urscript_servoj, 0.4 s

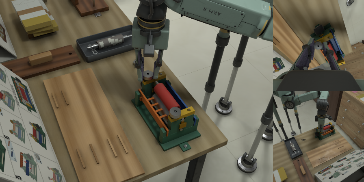R joints -45 106 73 101 70 103 -97, 690 -72 902, 0 0 -100, -58 81 0, 25. Torso joints 529. Camera 1224 328 1514, -54 -44 -72, -65 76 2
servoj([-0.7796, 1.8544, 1.2777, 1.7672, 1.2267, 1.7918, -1.6915])
rq_move(201)
set_torso([0.529])

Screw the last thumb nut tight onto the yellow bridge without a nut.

servoj([-0.7762, 1.8544, 1.2797, 1.7622, 1.2292, 1.7928, -0.7970])
rq_move(211)
